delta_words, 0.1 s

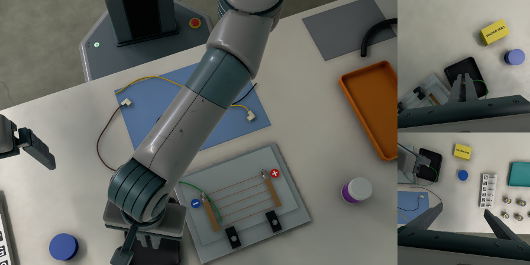R -315 672 174, 0 100 0, -97 0 -25, 128. L -86 820 74, -3 98 -18, -99 0 17, 9. Camera 866, 1 94 34, 100 -1 0

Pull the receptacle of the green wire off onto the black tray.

R right 0 tipaway 0 L right 6 down 15 near 2 tipaway 0 close 9
